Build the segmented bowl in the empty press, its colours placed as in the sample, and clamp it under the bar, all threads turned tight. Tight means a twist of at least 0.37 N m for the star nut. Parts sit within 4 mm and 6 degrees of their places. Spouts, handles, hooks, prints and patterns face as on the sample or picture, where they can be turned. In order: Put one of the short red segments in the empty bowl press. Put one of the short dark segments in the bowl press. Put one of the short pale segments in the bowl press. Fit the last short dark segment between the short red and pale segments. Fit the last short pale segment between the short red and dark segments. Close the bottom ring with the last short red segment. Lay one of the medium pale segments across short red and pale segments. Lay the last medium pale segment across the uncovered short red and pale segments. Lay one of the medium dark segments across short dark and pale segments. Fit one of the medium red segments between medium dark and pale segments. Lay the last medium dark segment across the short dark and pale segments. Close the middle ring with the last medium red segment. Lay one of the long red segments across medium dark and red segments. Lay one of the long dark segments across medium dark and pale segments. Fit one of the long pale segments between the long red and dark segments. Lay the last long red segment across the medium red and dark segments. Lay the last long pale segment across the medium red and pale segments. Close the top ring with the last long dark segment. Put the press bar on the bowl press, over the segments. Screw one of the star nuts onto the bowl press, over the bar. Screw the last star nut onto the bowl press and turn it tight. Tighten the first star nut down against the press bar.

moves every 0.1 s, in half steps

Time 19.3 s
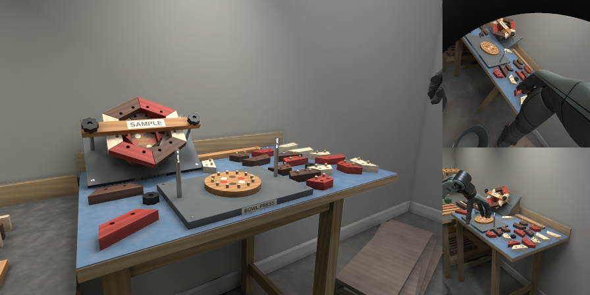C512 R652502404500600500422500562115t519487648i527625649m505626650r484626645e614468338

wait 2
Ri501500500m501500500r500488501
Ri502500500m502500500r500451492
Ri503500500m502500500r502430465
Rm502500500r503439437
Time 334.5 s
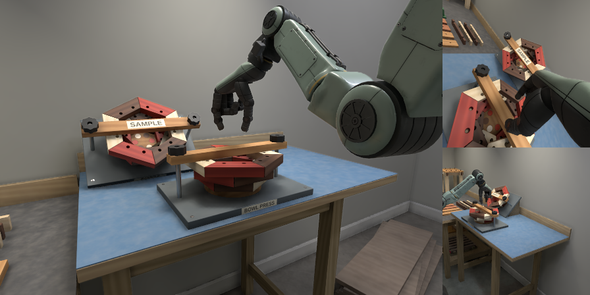C512 R506519416501600500413501550035t519519648i520593650m508553589r486548579e557507336

R440504467498446501500
R441506465498446501500
R442506467498446501500
R442508467498446501500
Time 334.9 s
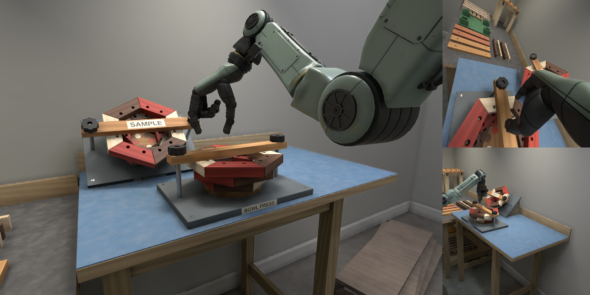C512 R493520408501600500400501510035t519519648i520593650m508553589r486548579e552504340

R440506467498446501500
R442506467498448501500
R446508469498450501500
R452512472498456501500
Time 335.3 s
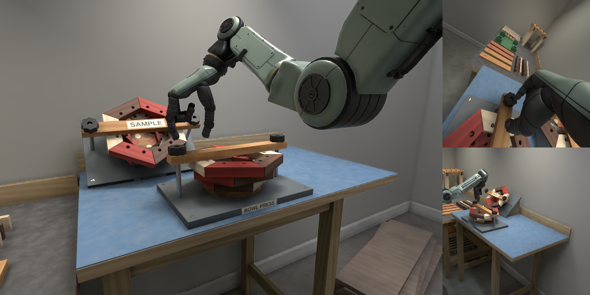C512 R480522401501600500405501469035t519519648i520593650m508553589r486548579e544498345

R461518477500466500500
R473526486500476500500
R487532493500486500500
R495528497
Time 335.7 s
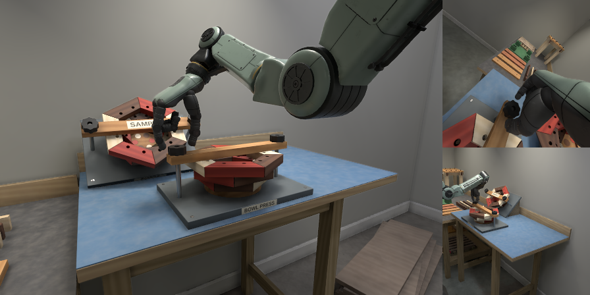C512 R473528397501600500413501451035t519519648i520593650m508553589r486548579e539495347

R499514498
R502504499
hold
hold
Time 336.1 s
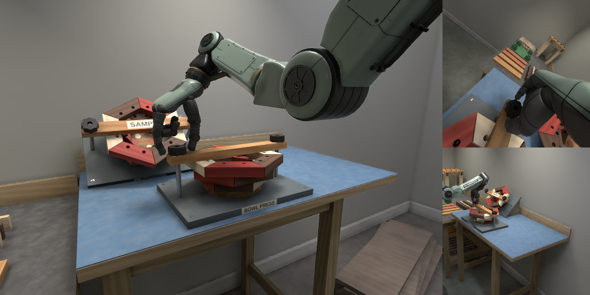C512 R473530397501600500413501451035t519519648i520593650m508553589r486548579e539496346

Rt501502501i500497500
Rt501505501i500495500
Ri499495500
Rt500505500i499495500
Rt500505500i500494500
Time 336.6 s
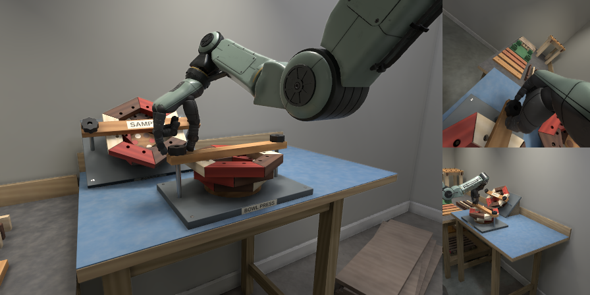C512 R473530397501600500413501451028t520524649i519589650m508553589r486548579e539496346

Rt500505500i501494500
Rt500505500i501494500
Rt500504499i500496499
Rt501519495i502481495m500500498r500501498
Rt503534489i505467488m500500496r500500496
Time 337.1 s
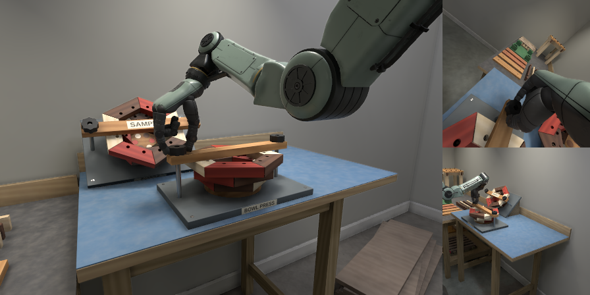C512 R473530397501600500413501451021t520528649i520583650m508553588r486549578e539496346

R500498500501510502500t504541485i507460484
R500498500501538502500m500500496r500500497
R500498500500564500500t505541485i507460484m500500496r500500497
R500498500500572500500t508541485m500500496r500500497
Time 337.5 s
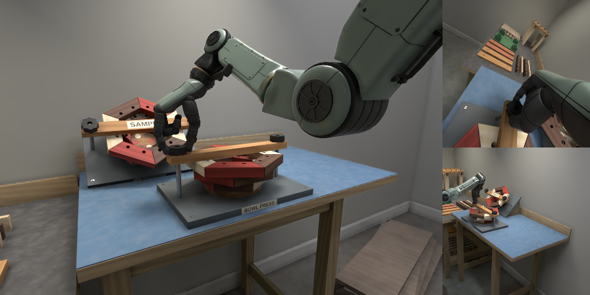C512 R473530397501600500402501482019t512530648i523582650m508553583r486548574e543501340

R500498503501572502500t513541485m500500496r500501497
R499498506501574502500m500500496r500501497
R501498504500574500500t516541484i504462484r500501497
R500498503502574499500t517541484m500500497r500501497
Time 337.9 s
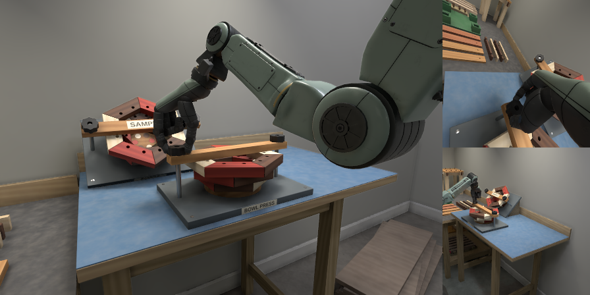C512 R473530397500600499407501536019t512530648i523582650m508553579r486549570e547508329

R503498503502566499500
R503498503502548499500t518541484m500501498r500501498
R503498503502532499500
R504498502502526499500t519542484m500501499r500502499
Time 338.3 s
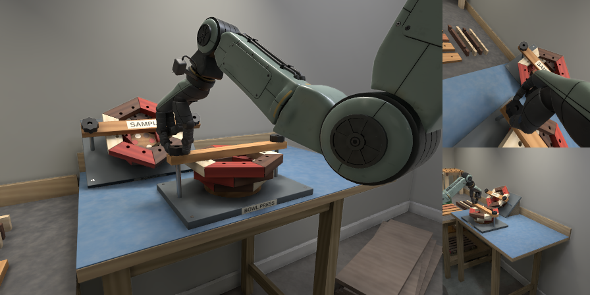C512 R473530397500600499423500564019t512529648i523582650m508554576r486551568e547511322

R503500500500494500500
Rt520542484
hold
hold
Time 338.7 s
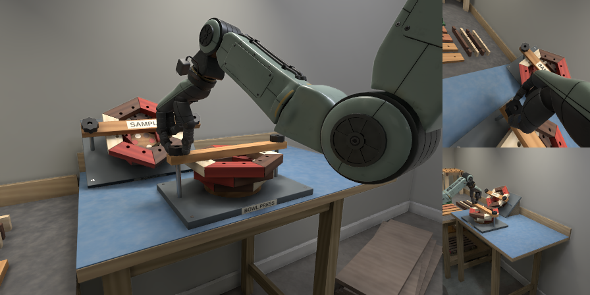C512 R473530397500600499419500559020t515529648i522582650m508554576r486552567e548511323

hold
R503500500500518500500
R504500502500532500500t519542484i505462485
R504500502502538499500
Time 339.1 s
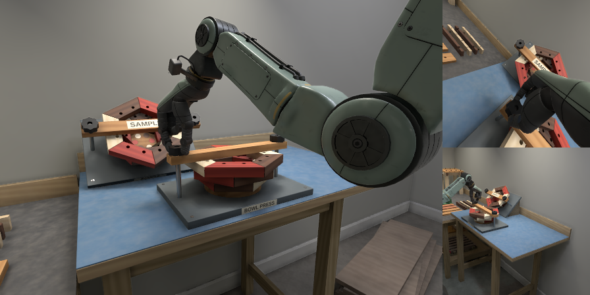C512 R473530397500600499428500570020t516529648i520582650m508554576r486552567e547511321

R506500501502540499500
R504500499500530500500t518543483i507463485
R504500499500520500500
R504500499500518500500
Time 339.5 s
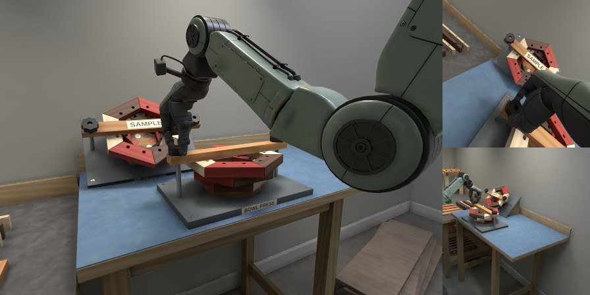C512 R473530397499600500441500581020t516529648i520582650m508554576r486552567e547512319

R504500499499518498500
R504500499500518497500
R504500499502516499500
R504500499500512500500t519543483
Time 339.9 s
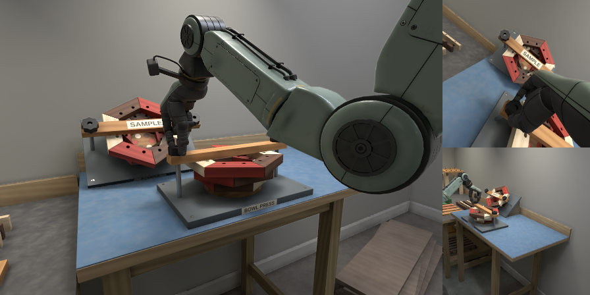C512 R473530397500600500448500586020t516529648i521582650m508554576r486552567e546512318

hold
hold
R504500499499522498500t520543483
R504500499499536498500
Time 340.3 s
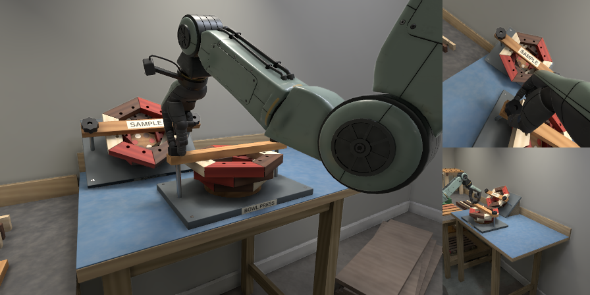C512 R473530397500600499456500590020t517529648i521582650m508554576r486552567e545512318

R503500497500542500500
R503500497500542500500
R503500497499542498500
R502500499500540497500
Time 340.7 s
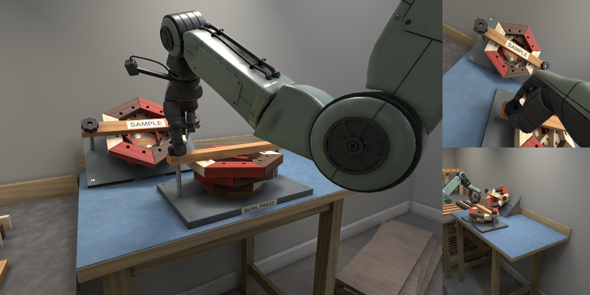C512 R473530398499600500482500598020t516529648i522582650m508554576r486552567e542511318

R503500497500528497500
hold
hold
R503498497t516533490i503468489
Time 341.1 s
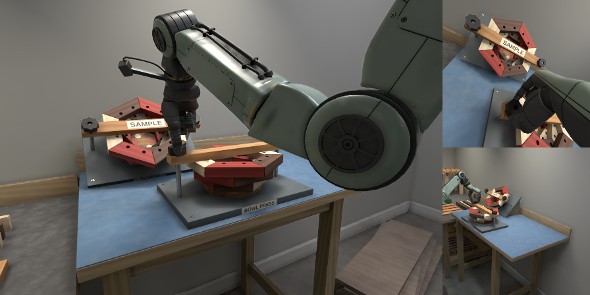C512 R473530398500600500488500599020t515529648i523583650m508554576r486552567e541510318

R503496497t507511498i500489498
R503494497t500499500i499500500
Ri499501500
Rt500499500
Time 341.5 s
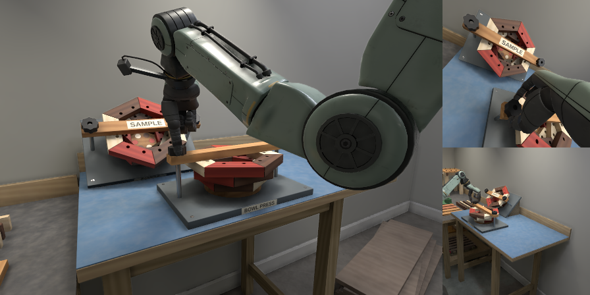C512 R473529397500600500490500599024t515527648i522586651m508554576r486552567e540510318

R502498499i500499500
R500498500t500497499i500501499
R502494499t502493500i499505499m500499504r500498503
R503472495t504491500i498509499m500500507r500497507
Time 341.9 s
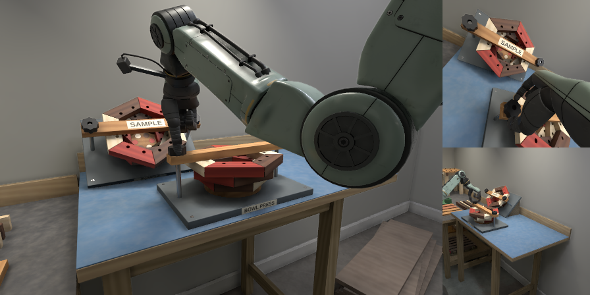C512 R474528397500600500491500600030t516523648i522589650m508553578r486551569e540510318

R505450491i497509499m500500507r500497508
R507442484t503497500i498504500m500500507r500498508
R511444478t501500500i499500500m500499506
R511456481i500497500m500499505r500500503
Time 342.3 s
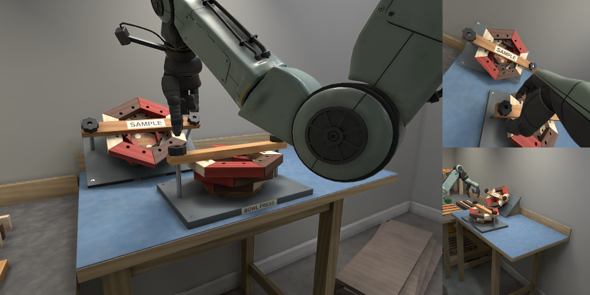C512 R476516393500600500491500600037t519518648i520595650m508553587r486548578e537509319

R509468485i500498500r500500502
R505484491m500500502
Rt501501500
R500500500
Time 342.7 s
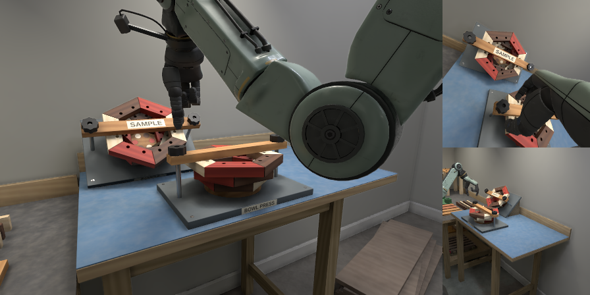C512 R476513392500600500490500600035t519519648i520593650m508553590r486548580e537508319

hold
hold
hold
hold
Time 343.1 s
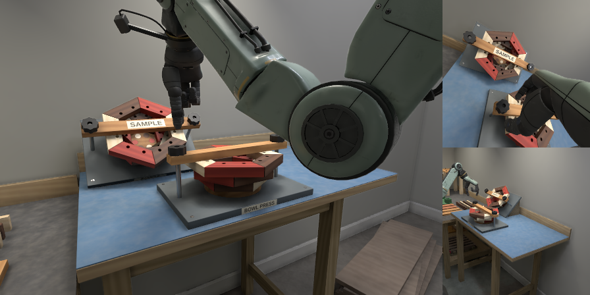C512 R476512392500600500491500600035t520519648i520593650m508553590r486548580e536508320

hold
hold
hold
hold
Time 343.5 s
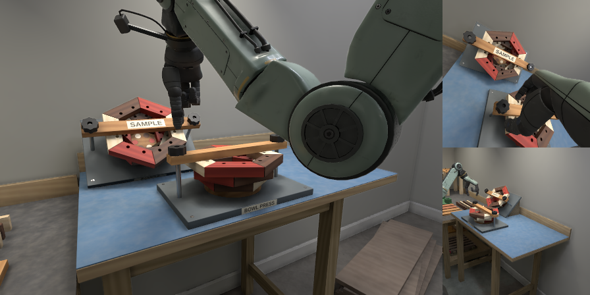C512 R476513392500600500491500600035t520519648i520593650m508553590r486548580e536508320

done
